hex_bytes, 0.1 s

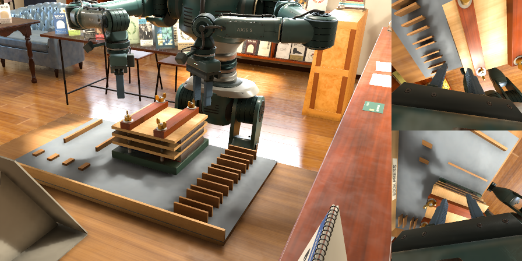R -218 401 1150, 0 100 1, -17 -1 99, 44. L 25 403 1103, -1 100 0, -51 0 86, 44. Base. Camera 603, 1 42 91, 100 -2 0

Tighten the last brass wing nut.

81177E80580180B56199B7C688A8028047F861B987800800800
